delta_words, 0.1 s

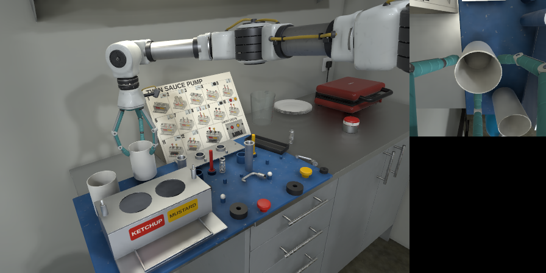R -231 395 755, 0 100 0, 5 0 -100, 71, tips 0 -42 199, 37 22 199, -36 21 199. Base. Camera 525, -2 43 90, 100 6 0

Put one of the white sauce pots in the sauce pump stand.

R right 23 up 39 near 35 tipaway 0 close 15t500520497i474484494m524485494 B500500500
